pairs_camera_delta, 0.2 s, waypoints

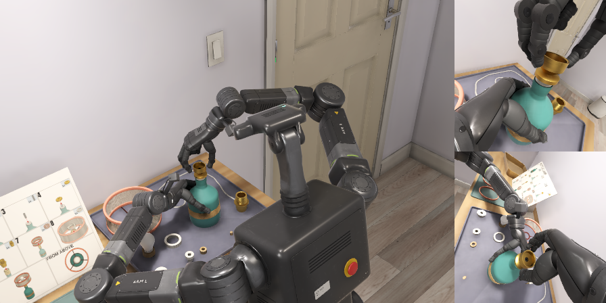R -84 43 1569, 3 81 59, -98 13 -13, 46, tips 15 16 124, 24 77 125, 7 78 126, -10 40 66, -21 39 59. L -72 145 1644, 82 36 44, 17 58 -79, 96, tips 17 13 122, 22 -105 124, 4 -96 126, -12 -95 122, -28 -97 106. Base. Camera 1910, -3 -81 -58

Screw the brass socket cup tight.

R: position x=+0 y=+0 z=+2 rotation rx=-1.1 ry=-23.5 rz=-16.9 grip=+1 thumb thumb_x=+0 thumb_y=-1 thumb_z=+0 index index_x=+0 index_y=+0 index_z=+0 middle middle_x=+0 middle_y=+0 middle_z=+0 little little_x=+0 little_y=+0 little_z=+0 | L: position x=-3 y=+1 z=+3 rotation rx=-0.4 ry=+0.1 rz=-0.3 grip=-12 thumb thumb_x=-3 thumb_y=-5 thumb_z=+1 index index_x=-2 index_y=+8 index_z=+2 middle middle_x=+0 middle_y=+3 middle_z=+0 ring ring_x=+0 ring_y=+2 ring_z=+1 little little_x=+0 little_y=+0 little_z=+0 | base forward=+0 left=+0 turn_left=+0.0
